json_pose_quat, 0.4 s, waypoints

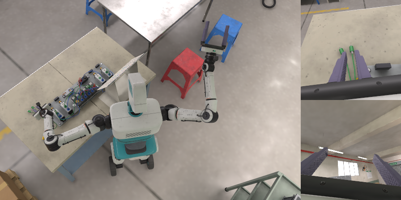R 383 -534 862, 74 -25 62, -13 -96 -23, 128. L 363 726 78, 55 50 -67, 67 -74 0, 22. Base. Camera -562 187 1995, 41 -18 -90, -19 -98 10
{"right": {"position": [0.383, -0.534, 0.862], "rotation": [0.011, 0.412, -0.135, 0.901], "gripper": 0.128}, "left": {"position": [0.363, 0.726, 0.078], "rotation": [0.147, -0.852, -0.330, -0.379], "gripper": 0.022}, "base": [0.000, 0.000, 0.000]}

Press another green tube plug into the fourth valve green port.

{"right": {"position": [0.382, -0.535, 0.862]}, "left": {"position": [0.374, 0.735, 0.063], "rotation": [0.148, -0.850, -0.335, -0.378], "gripper": 0.029}}
